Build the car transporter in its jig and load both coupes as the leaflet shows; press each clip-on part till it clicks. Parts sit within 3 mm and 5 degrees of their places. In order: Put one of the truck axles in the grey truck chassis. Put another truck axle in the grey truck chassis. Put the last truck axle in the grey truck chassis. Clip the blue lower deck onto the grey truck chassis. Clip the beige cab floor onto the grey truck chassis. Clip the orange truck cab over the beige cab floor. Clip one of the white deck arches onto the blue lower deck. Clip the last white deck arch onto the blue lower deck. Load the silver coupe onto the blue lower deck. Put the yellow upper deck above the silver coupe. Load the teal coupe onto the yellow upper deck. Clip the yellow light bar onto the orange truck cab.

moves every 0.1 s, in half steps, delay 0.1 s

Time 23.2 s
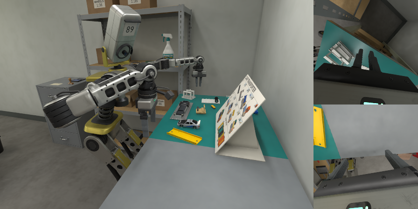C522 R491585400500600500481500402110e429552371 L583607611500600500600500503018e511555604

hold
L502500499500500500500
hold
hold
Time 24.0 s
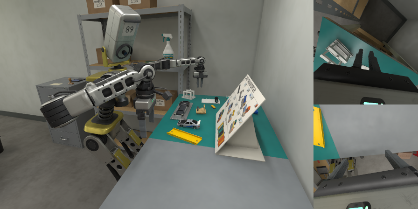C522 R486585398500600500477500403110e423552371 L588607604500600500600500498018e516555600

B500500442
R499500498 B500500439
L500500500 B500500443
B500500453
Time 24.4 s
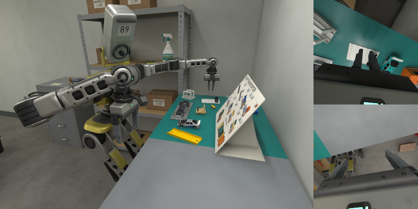C522 R467585390500600500460500409110e399552375 L604607574500600500598500480018e533555584

B500500469
R501500502 L500500503 B500500486
L499500506
R501500502
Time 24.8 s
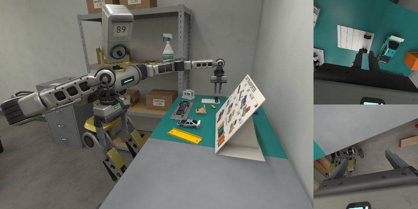C522 R460585388500600500454500411110e392552377 L608607565500600500597500474018e537555578

hold
hold
L500518500
L500538503
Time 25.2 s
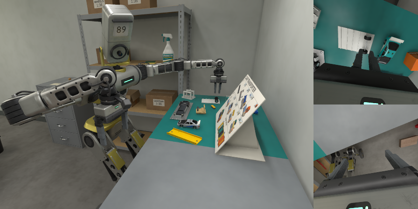C522 R460585388500600500454500411110e392552377 L608608565500600500597500474018e537556578

L500552503
L501554502500498500500
L500544500
L500530500
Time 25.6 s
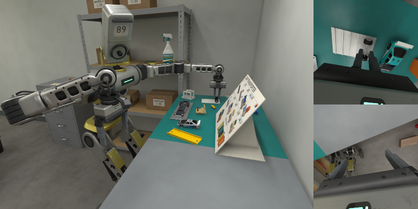C522 R460585388500600500454500411110e392552377 L608619565500600500597500475018e537560578

L500514500
hold
L500500500
hold
L500500500500500500482
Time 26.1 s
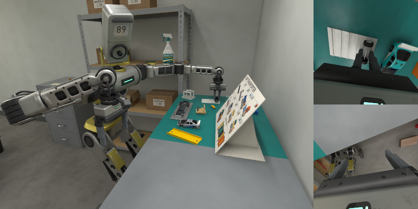C522 R460585388500600500454500411110e392552377 L608621565500600500597500475018e537561578

hold
hold
hold
L500496500
L500478500
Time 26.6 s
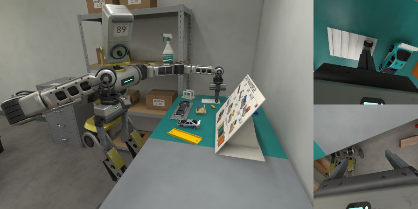C522 R460585388500600500454500411110e392552377 L608621565500600500597500475001e537561578

L496454495500502500500
L482434481500510500500
L464428462500520500500
L441446437500528500500
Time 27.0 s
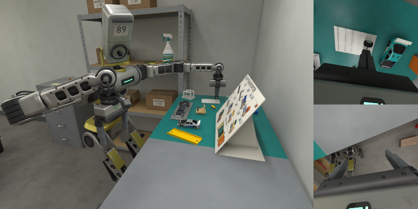C522 R460585388500600500454500411110e392552377 L605610562500600500595500470001e535556582

L423472415500534500500
L413488406500536500500
L410494403500536503500
L410496403500536503500
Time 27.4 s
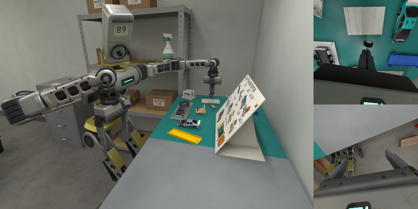C522 R460585388500600500454500411110e392552377 L588603544501600501584499446001e531556588

L410496403498536501500e507494489
L410498403498536501500e514492479
L410498403500536503500e519490469
L409498401500536503500e524494460
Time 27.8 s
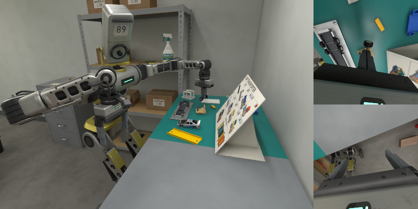C522 R460585388500600500454500411110e392552377 L569603522501600501567500425001e534554584

L410494403498536501500e528496446
L410496403498536501500e529492438
L410496403500536503500
L412496404500536503500
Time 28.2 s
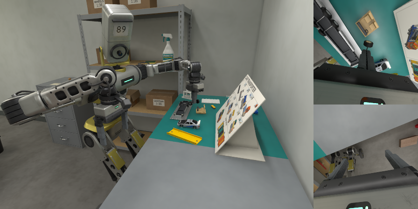C522 R460585388500600500454500411110e392552377 L549602501501600500544500410001e541552570

L414498407498534501500
L423502418498532501500
L437508433498526501500
L462522456500516500500
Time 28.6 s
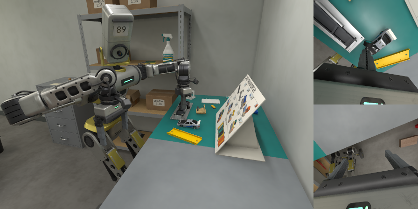C522 R460585388500600500454500411110e392552377 L531602482500600500519500402001e544552550

L484530480500508500500
L496520495498504501500
hold
L500500500
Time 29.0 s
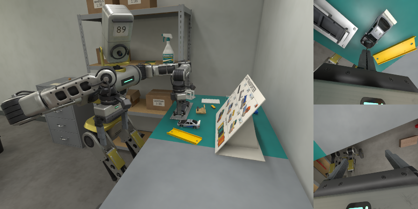C522 R460585388500600500454500411110e392552377 L528606478500600500513500401001e545554548

hold
hold
B500500497
B500500490
B500500482
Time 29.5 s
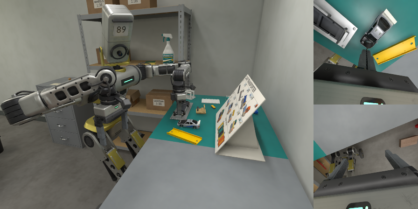C522 R459585388500600500454500411110e391552378 L528606477500600500513500401001e545554546

B500500475
B500500469
B500500462
R497500500 L499500498 B500500456
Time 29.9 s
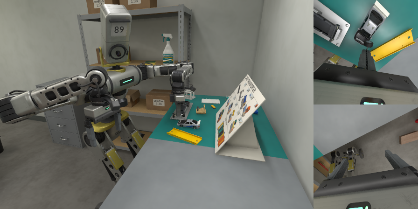C522 R450585386500600500446500416110e379552382 L525606469500600500504500400001e549554535

B500500450
B500500444
B500500439
B500500434
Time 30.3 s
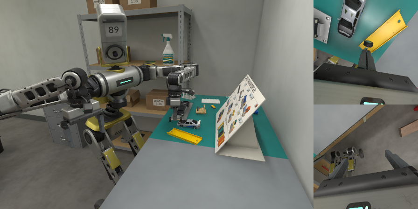C522 R431585385500600500433500425110e359552394 L518606455500600500488500401001e553554515

B500500430
B500500427
B500500424
B500500422
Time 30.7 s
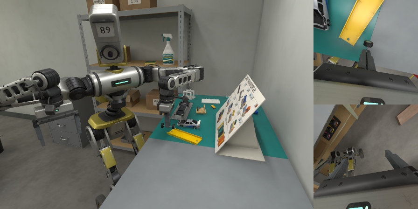C522 R405585389500600500419500442110e337552413 L506606437500600500467500406001e553554488

B500500420
B500500418
R498500501 L499500498 B500500418
B500500418
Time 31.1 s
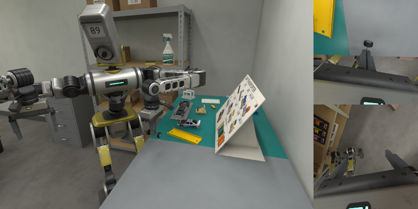C522 R378585399500600500407500464110e318552440 L488606421500600500444500417001e546554458

L500500500 B500500419
B500500421
B500500423
B500500425
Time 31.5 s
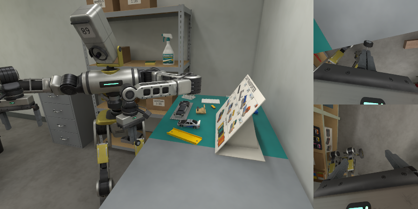C522 R354585417500600500401500488110e306552471 L466606410500600500425500433001e532554432

B500500428
B500500432
R502500499 B500500437
B500500442
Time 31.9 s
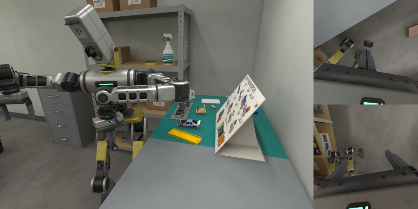C522 R338585436500600500400500510110e303552498 L445606405500600500413500451001e515554413

B500500447
B500500452
B500500458
L503500500 B500500465
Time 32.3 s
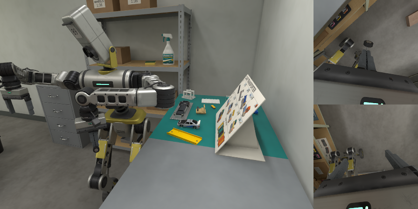C522 R329585452500600500403500526110e304552518 L430606405500600500406500466001e501554402

B500500472
B500500479
R500500497 B500500485
B500500493
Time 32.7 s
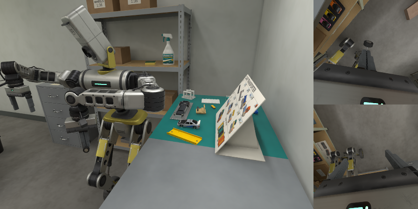C522 R325585460500600500406500533110e305552527 L422606405500600500404500473001e494554397

B497500498
B488500500
B475500500
B464500500
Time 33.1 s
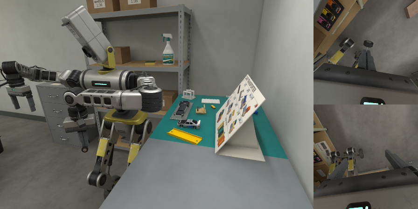C522 R326585464500600500406500534110e307552532 L423606408500600500403500474001e495554402

B454500500
B446500501
L501498502 B441500501
B438500500
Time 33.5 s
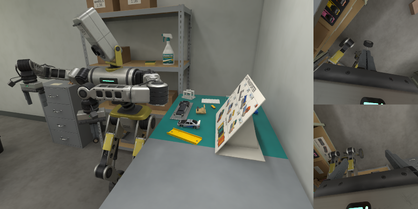C522 R333585484500600500406500534110e315552553 L430606429500600500403500474001e503554424

B437500500
B439500500
B443500500
B448500500
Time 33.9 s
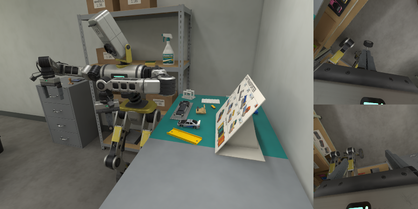C522 R343585510500600500406500534110e324552579 L440606455500600500403500474001e513554450

B456500501
B467500501
B478500500
B490500500
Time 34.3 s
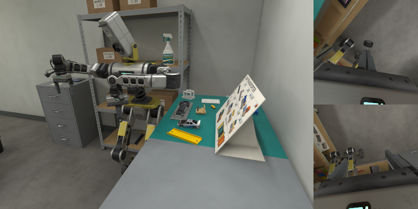C522 R349585527500600500406500534110e329552594 L446606472500600500404500474001e518554465

B498500503
B501500510
B500500520
B499500530
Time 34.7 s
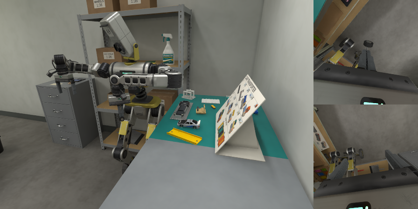C522 R350585526500600500405500532110e329552590 L448606473500600500404500472001e521554467

R502500499 L502500499 B499500539
L502500499 B500500547
B500500554
B500500561
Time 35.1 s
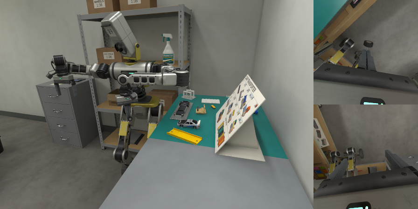C522 R357585512500600500402500519110e327551571 L461606472500600500409500460001e535554477

L501500502 B500500567
R502500499 B500500572
B500500575
B500500577
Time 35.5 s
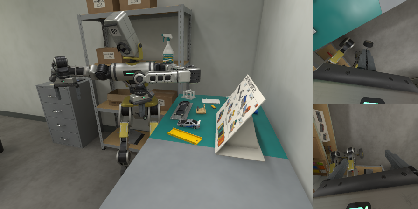C522 R371585492500600500400500498110e330551543 L482606475500600500419500441001e554554496

B500500578
B500500579
B500500578
B500500575
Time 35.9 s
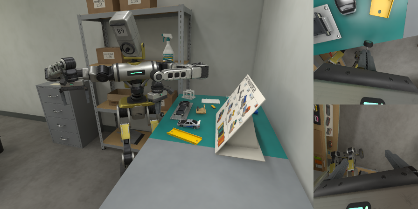C522 R392585473500600500403500474110e340551512 L504606484500600500436500423001e569554521

B500500571
B500500567
B500500561
B500500554
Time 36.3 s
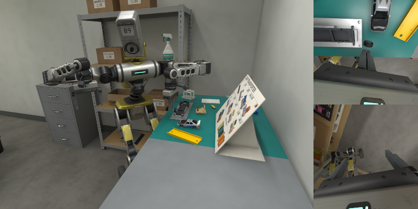C522 R415585461500600500411500454110e355551489 L521606495500600500454500411001e576554545

B500500547
B500500539
B500500530
R497500500 L499500498 B500500521
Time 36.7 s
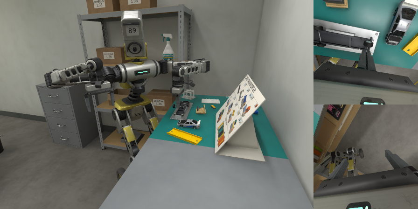C522 R430585456500600500419500442110e365551477 L531606505500600500466500406001e578554560

B500500512
L499500498
hold
hold
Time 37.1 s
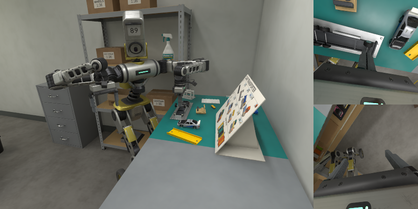C522 R433585455500600500420500440110e367552475 L532606507500600500469500405001e578554562

hold
L498516504
L496532508499502498500
L498538507
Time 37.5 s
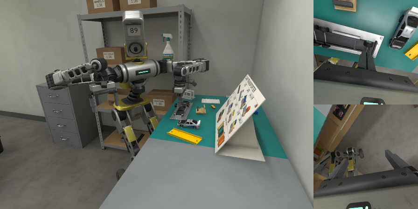C522 R433585455500600500420500440110e367552475 L532609507500600500469500405001e578556563

L500536503
L500530500
L500522500
L500514500
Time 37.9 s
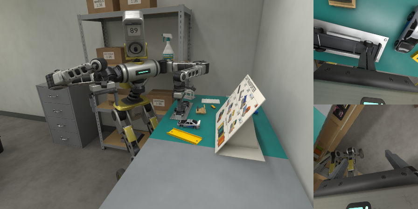C522 R433585455500600500420500440110e367552475 L532616508501600500468500405001e578559563

L500512500
L500510500
L500508500
hold
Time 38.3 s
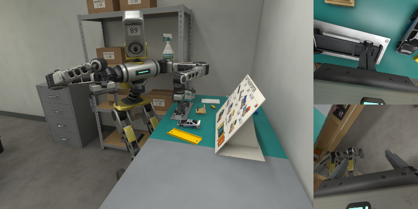C522 R433585455500600500420500440110e367552475 L532618508500600500468500405001e578560563

L500502500
hold
hold
L500502500500500500512
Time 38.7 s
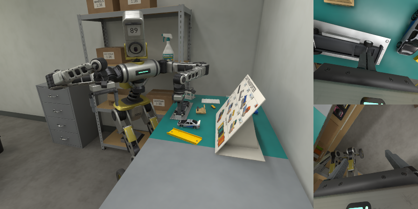C522 R433585455500600500420500440110e367552475 L532619508500600500468500405001e578561563

hold
hold
hold
L501490502
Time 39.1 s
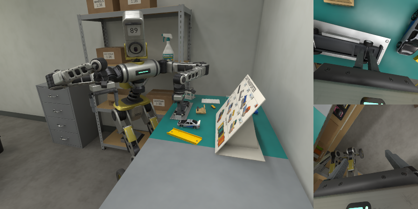C522 R433585455500600500420500440110e367552475 L532619508500600500468500405013e578561563

L505468503
L525452508500500497500
L554448518498500494500
L585458531496500493500
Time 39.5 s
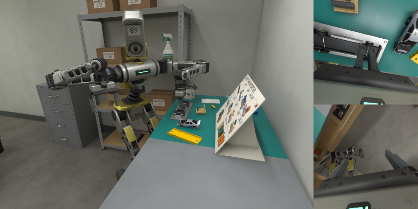C522 R433585455500600500420500440110e367552475 L538610510503600499468500405013e580556568

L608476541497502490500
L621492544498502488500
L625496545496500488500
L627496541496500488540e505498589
